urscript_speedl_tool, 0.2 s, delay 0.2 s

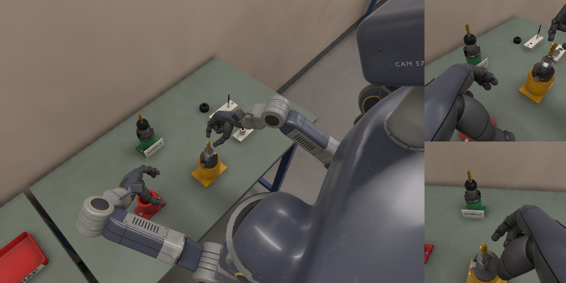R -8 764 543, -48 82 -30, -53 -1 85, 14, tips 16 27 124, 15 68 125, 6 43 73, -10 41 64, -22 40 58. L -171 779 381, 55 82 17, 28 1 -96, 81, tips 15 1 124, 23 -95 126, 6 -94 126, -10 -41 66, -22 -39 59. Base. Camera 962, -1 82 57, 100 1 0

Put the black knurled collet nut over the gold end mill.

speedl(in_tool([-0.001, 0.000, -0.033, 0.00, 0.00, 0.00]), a=5) # right
rq_move(218) # right
set_thumb([0.000, 0.000, 0.000]) # right
set_index([0.000, 0.000, 0.000]) # right
set_middle([0.002, 0.001, 0.005]) # right
set_ring([0.000, -0.005, 0.003]) # right
set_little([0.002, -0.004, 0.008]) # right
speedl(in_tool([0.000, 0.000, 0.000, 0.00, 0.00, 0.00]), a=5) # left
rq_move(41) # left
set_thumb([0.000, 0.000, 0.000]) # left
set_index([0.000, 0.000, 0.000]) # left
set_middle([0.000, 0.000, 0.000]) # left
set_ring([0.000, 0.000, 0.000]) # left
set_little([0.000, 0.000, 0.000]) # left
set_base([0.000, 0.000, 0.00])
